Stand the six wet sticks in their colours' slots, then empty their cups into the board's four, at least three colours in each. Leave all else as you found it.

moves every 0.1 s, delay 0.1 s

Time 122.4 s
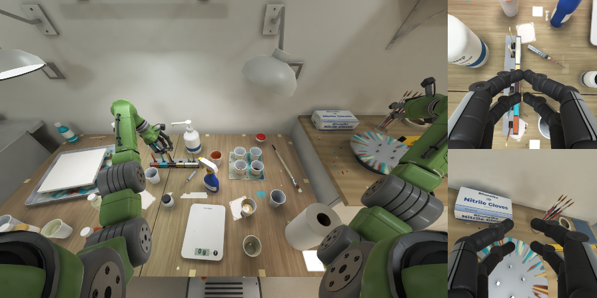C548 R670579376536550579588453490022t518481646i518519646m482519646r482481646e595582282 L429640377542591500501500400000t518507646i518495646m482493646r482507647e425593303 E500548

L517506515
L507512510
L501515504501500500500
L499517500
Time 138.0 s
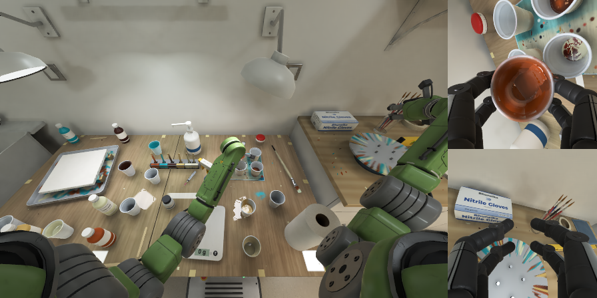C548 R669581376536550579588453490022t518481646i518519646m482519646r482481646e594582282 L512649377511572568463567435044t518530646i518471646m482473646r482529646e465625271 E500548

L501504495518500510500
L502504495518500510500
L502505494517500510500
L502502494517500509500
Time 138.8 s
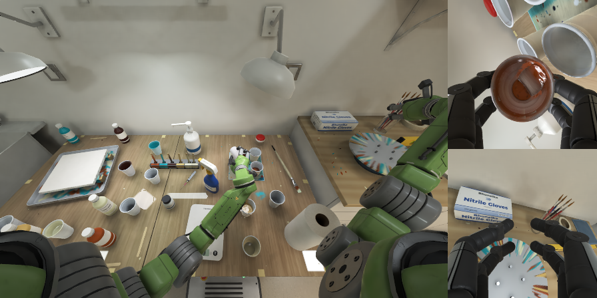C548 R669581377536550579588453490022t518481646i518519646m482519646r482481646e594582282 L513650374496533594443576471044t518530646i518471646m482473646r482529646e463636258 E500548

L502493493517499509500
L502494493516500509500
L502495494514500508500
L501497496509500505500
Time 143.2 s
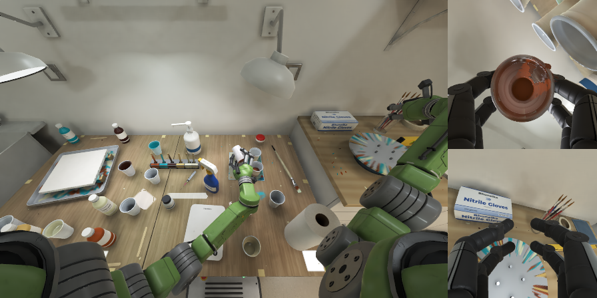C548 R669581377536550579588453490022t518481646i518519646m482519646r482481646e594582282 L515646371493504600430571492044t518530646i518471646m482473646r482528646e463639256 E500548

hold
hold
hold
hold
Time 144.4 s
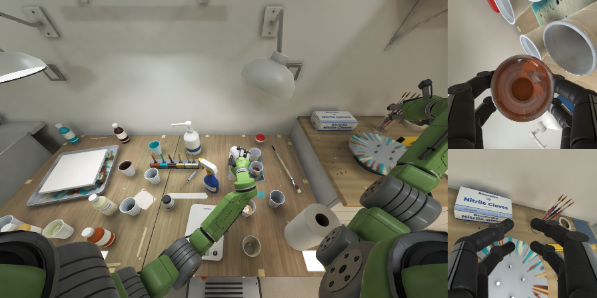C548 R669581377536550579588453490022t518481646i518519646m482519646r482481646e594582282 L512650375499544590449577462044t518530646i518471646m482473646r482528646e463633261 E500548

L496494505477500487500
L496492505477500487500
L496492504478501487500
L497491503479501488500
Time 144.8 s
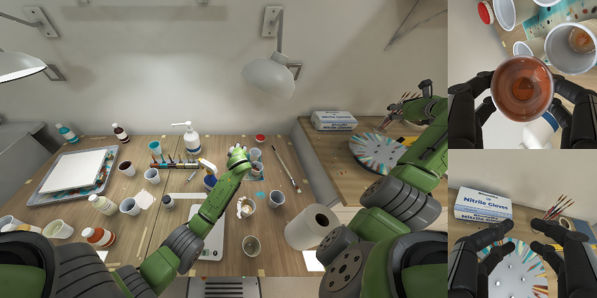C548 R669581377536550579588453490022t518481646i518519646m482519646r482481646e593582282 L511648377510570571463569438044t518530646i518471646m482473646r482528646e464626270 E500548

L495493503480500488500
L491497504480498485500
L486502504478496483500
L482505505478495483500
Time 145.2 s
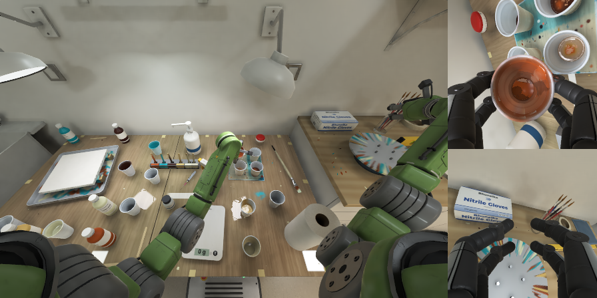C548 R669581376536550579588453490022t518481646i518519646m482519646r482481646e593582282 L508648378525584547478553418044t518530646i518471646m482473646r482528646e463618281 E500548

L480506506480494483500
L480506506482493484500
L479506505482493485500
L479506505483493487500
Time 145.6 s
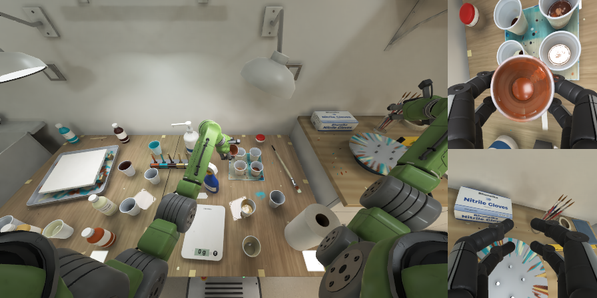C548 R669581376536550579588453490022t518481646i518519646m482519646r482481646e594582282 L500651381542587526497530405044t518530646i518471646m482473646r482528646e457612290 E500548

L478507505485492488500
L478508505487491490500
L477509505489490492500
L471512507491488493500
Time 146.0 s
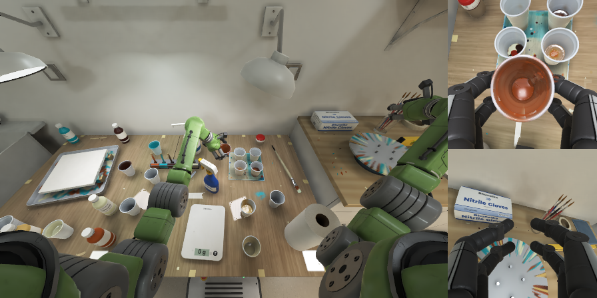C548 R669581376536550579588453490022t518481646i518519646m482519646r482481646e594582282 L493654383552584515511511401044t518530646i518471646m482473646r482528646e450608297 E500548

L467519508492487494500
L477528505495491496500
L490534501498496499500
L498530499
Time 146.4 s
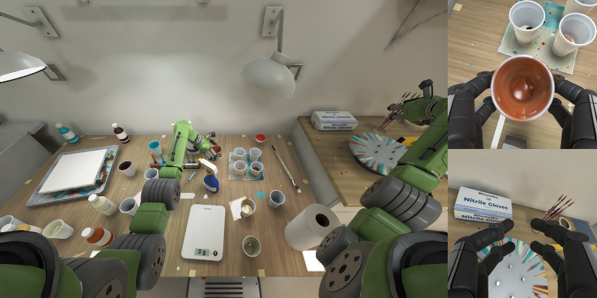C548 R670581376536550579588453490022t518481646i518519646m482519646r482481646e594582282 L482664385556581515526500403044t518530646i518471646m482473646r482528646e446610299 E500548

L500520499
L500515498
L499511498
L499505499
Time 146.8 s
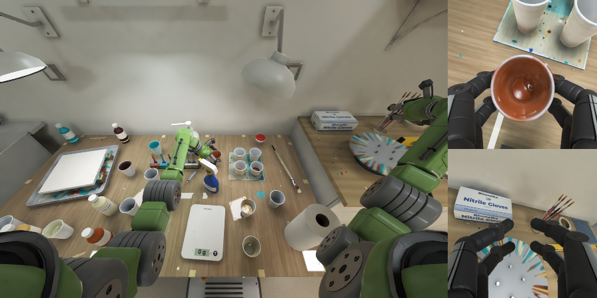C548 R670581376536550579588453490022t518481646i518519646m482519646r482481646e594582282 L482673385555582515526500403044t518530646i518471646m482473646r482528646e446612299 E500548

hold
hold
hold
hold
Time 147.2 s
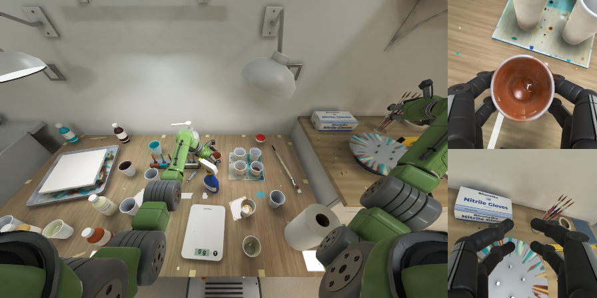C548 R670581376536550579588453490022t518481646i518519646m482519646r482481646e594582282 L482674385555582515526500403044t518530646i518471646m482473646r482528646e446612299 E500548

hold
hold
hold
hold
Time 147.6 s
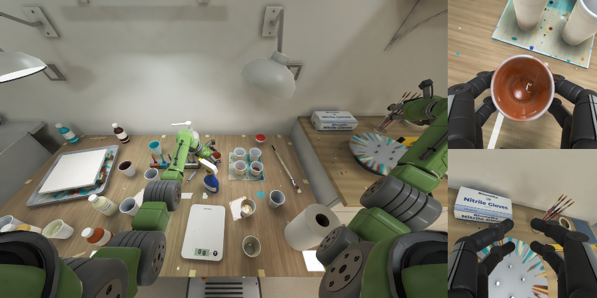C548 R670581376536550579588453490022t518481646i518519646m482519646r482481646e594582282 L482674385555582515526500403044t518530646i518471646m482473646r482528646e446612299 E500548

hold
Li500507499r500494499
Lt500498500i500503500m500502500r500497500
Lt500501500i500499500m500499500r500501500
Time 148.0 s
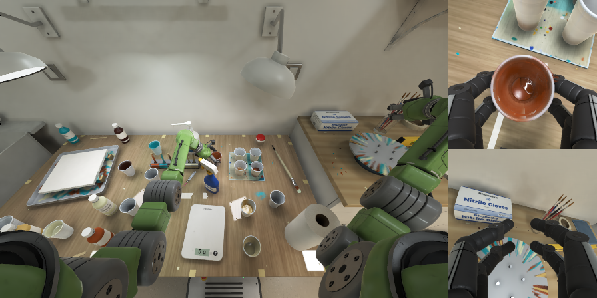C548 R670581376536550579588453490022t518481646i518519646m482519646r482481646e594582282 L482674385555582515526500403044t518530646i518470646m482473646r482529646e446612299 E500548

Lm500499500
Lt500502500i500498500m500498500r500502500
Lt500502500i500498500m500498500r500502500
Lt500504500i500496500m500496500r500504500
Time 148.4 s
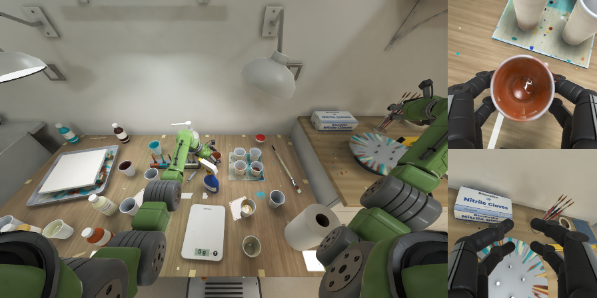C548 R670581376536550579588453490022t518481646i518519646m482519646r482481646e594582282 L482674385555582515526500403048t518532646i518468646m482471646r482531646e446612299 E500548

Lt500510500i500491500m500489500r500510500
Lt500514500i500486500m500484500r500515500
Lt500514500i500485500m500483500r500516500
hold
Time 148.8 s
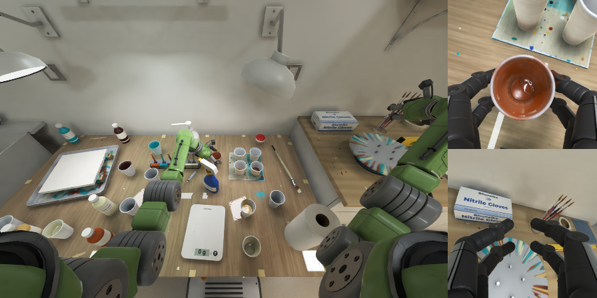C548 R670581376536550579588453490022t518481646i518519646m482519646r482481646e594582282 L482674385555582515526500403069t518543646i518458647m482459647r482541646e446612299 E500548

Lr500506500
hold
hold
hold
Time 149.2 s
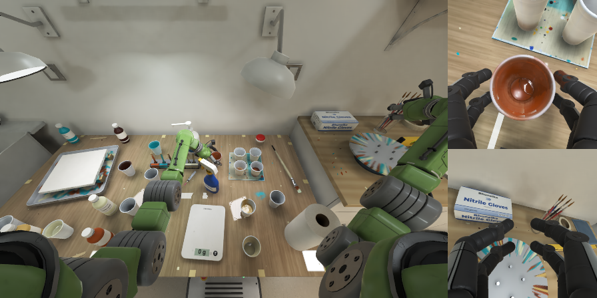C548 R670581376536550579588453490022t518481646i518519646m482519646r482481646e594582282 L482674385555582515526500403083t518549646i518451646m482451646r482549646e446612299 E500548

hold
hold
hold
hold
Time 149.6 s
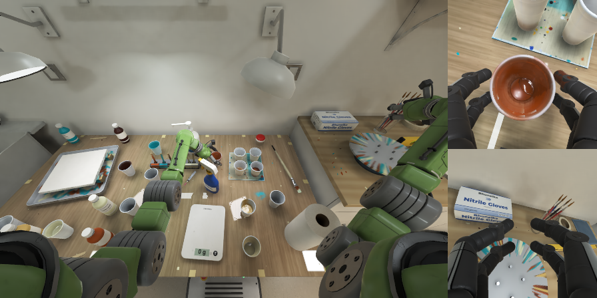C548 R670581376536550579588453490022t518481646i518519646m482519646r482481646e594582282 L482674385555582515526500403083t518549646i518451646m482451646r482549646e446612299 E500548

L499487499t500503500i500497500m500497500r500503500
L499473499e500496499
L499460499i500498500r500502500e500494499
L499453498
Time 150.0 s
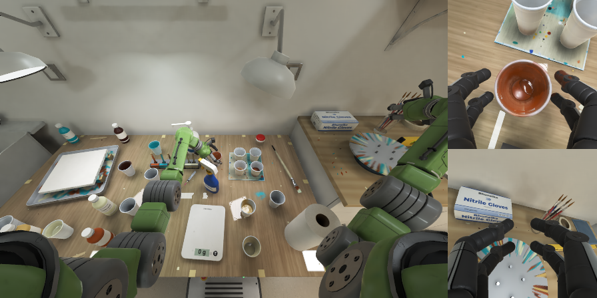C548 R670581376536550579588453490022t518481646i518519646m482519646r482481646e594582282 L482666385555582515526500404088t518552646i518448646m482449646r482552647e446610298 E500548

L499444499
L499440498
L499437499
L500438498
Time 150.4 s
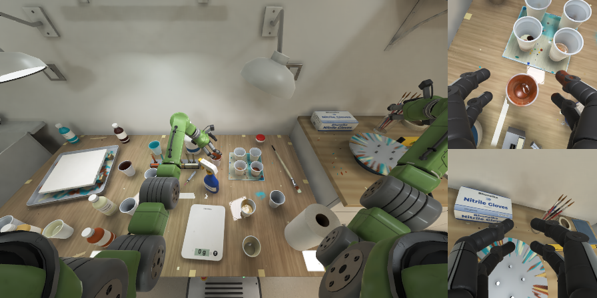C548 R670581376536550579588453490022t518481646i518519646m482519646r482481646e594583282 L482639385555582516526501404088t518552646i518448646m482448646r482552647e446601299 E500548

L504447492500500498500
L508458485
L510474482500500497500
L511485481500500497500
